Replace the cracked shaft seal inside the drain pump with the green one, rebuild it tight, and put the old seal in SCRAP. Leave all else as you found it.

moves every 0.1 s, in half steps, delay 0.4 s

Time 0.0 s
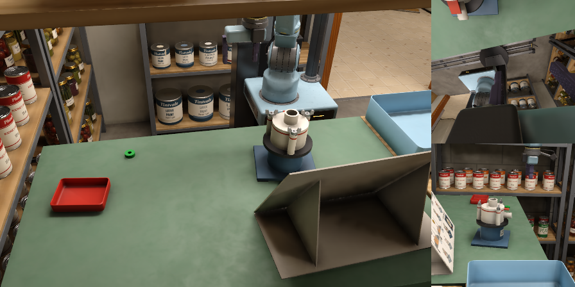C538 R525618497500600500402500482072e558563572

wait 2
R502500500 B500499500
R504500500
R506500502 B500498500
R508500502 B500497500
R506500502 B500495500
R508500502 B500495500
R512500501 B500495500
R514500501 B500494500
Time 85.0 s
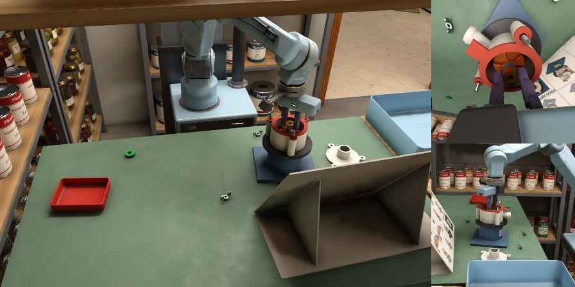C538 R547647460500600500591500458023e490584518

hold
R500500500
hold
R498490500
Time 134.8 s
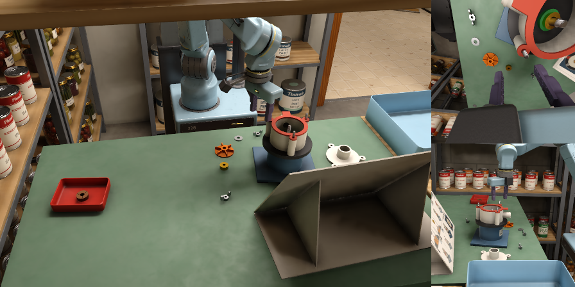C538 R521646472500600500561500421048e473571536

R467564512500492500500
R482536507500496500500
R492516504
hold
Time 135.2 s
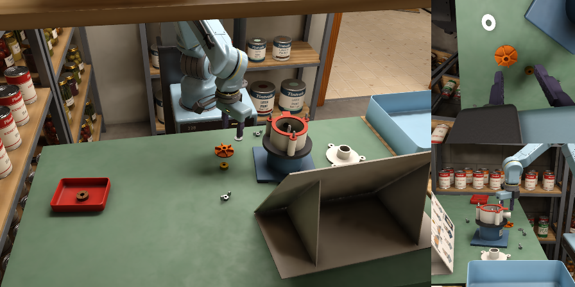C538 R504669478500600500569500428048e466573535

hold
hold
hold
hold
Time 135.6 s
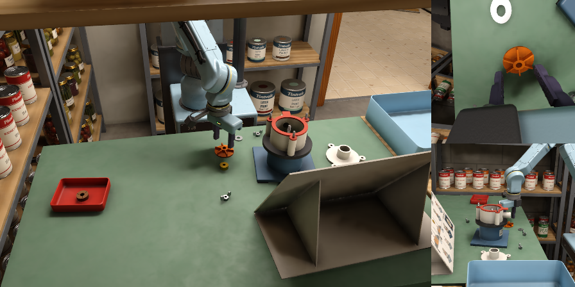C538 R501674479500600501571500429048e464574534

hold
R504510498
R508522494
R510526494
R508522494
R506514494498500502500
R506506494498500502460
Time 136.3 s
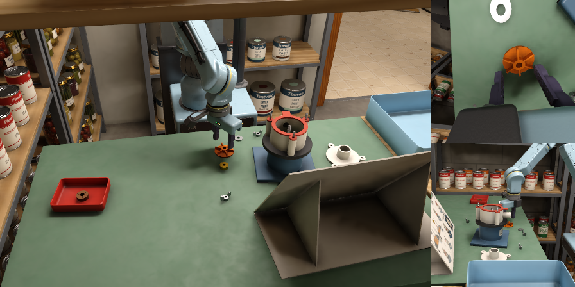C538 R502675479500600500571500429048e464575532

R506502496500500500460
R502502496500500500460
R502500498500500500460
hold
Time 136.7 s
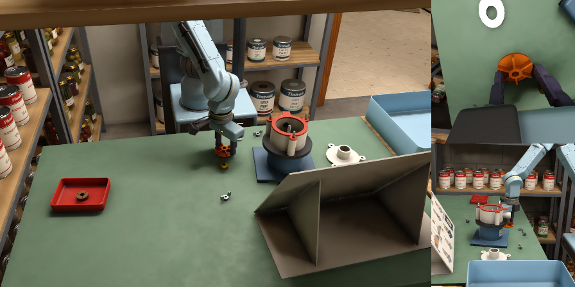C538 R504679477499600500570500429048e466577529

R500500500
hold
hold
R500476500
